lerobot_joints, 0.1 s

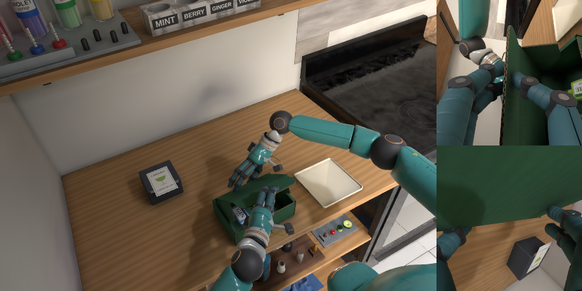R joints 88 35 -63 56 114 -70 -76, 600 -1 976, -2 63 -77, -31 73 61, 90, tips 0 -55 146, 12 53 147, -12 53 147. L joints 42 44 -36 134 20 -39 44, 458 -10 1073, 65 -76 -9, -14 -1 -99, 0, tips 0 9 144, 12 -8 148, -12 -3 145. Torso joints 473. Base. Camera -3 349 1799, 66 -31 -68, -49 -87 -8
{"right_j1.pos": 88.2, "right_j2.pos": 35.2, "right_j3.pos": -62.6, "right_j4.pos": 56.2, "right_j5.pos": 113.5, "right_j6.pos": -70.1, "right_j7.pos": -75.8, "right_grip.pos": 72, "right_thumb_x.pos": 0.0, "right_thumb_y.pos": -54.8, "right_thumb_z.pos": 145.6, "right_index_x.pos": 11.5, "right_index_y.pos": 52.7, "right_index_z.pos": 146.7, "right_middle_x.pos": -11.5, "right_middle_y.pos": 52.7, "right_middle_z.pos": 146.6, "left_j1.pos": 41.9, "left_j2.pos": 43.8, "left_j3.pos": -36.2, "left_j4.pos": 133.7, "left_j5.pos": 20.0, "left_j6.pos": -39.4, "left_j7.pos": 43.9, "left_grip.pos": 0, "left_thumb_x.pos": 0.0, "left_thumb_y.pos": 9.3, "left_thumb_z.pos": 143.8, "left_index_x.pos": 11.5, "left_index_y.pos": -7.6, "left_index_z.pos": 147.5, "left_middle_x.pos": -11.5, "left_middle_y.pos": -3.2, "left_middle_z.pos": 144.6, "t1.pos": 473.2, "forward.pos": 0.0, "left.pos": 0.0, "turn_left.pos": 0.0}

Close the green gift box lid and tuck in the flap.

{"right_j1.pos": 88.3, "right_j2.pos": 35.2, "right_j3.pos": -62.6, "right_j4.pos": 56.1, "right_j5.pos": 113.6, "right_j6.pos": -70.3, "right_j7.pos": -75.8, "right_grip.pos": 71, "right_thumb_x.pos": 0.0, "right_thumb_y.pos": -54.1, "right_thumb_z.pos": 145.6, "right_index_x.pos": 11.5, "right_index_y.pos": 52.3, "right_index_z.pos": 146.9, "right_middle_x.pos": -11.5, "right_middle_y.pos": 52.9, "right_middle_z.pos": 146.5, "left_j1.pos": 33.8, "left_j2.pos": 40.0, "left_j3.pos": -37.1, "left_j4.pos": 129.3, "left_j5.pos": 5.7, "left_j6.pos": -25.4, "left_j7.pos": 36.7, "left_grip.pos": 0, "left_thumb_x.pos": 0.0, "left_thumb_y.pos": -6.7, "left_thumb_z.pos": 135.8, "left_index_x.pos": 11.5, "left_index_y.pos": 14.3, "left_index_z.pos": 137.1, "left_middle_x.pos": -11.5, "left_middle_y.pos": 6.7, "left_middle_z.pos": 139.2, "t1.pos": 472.9, "forward.pos": 0.3, "left.pos": 0.1, "turn_left.pos": 0.0}
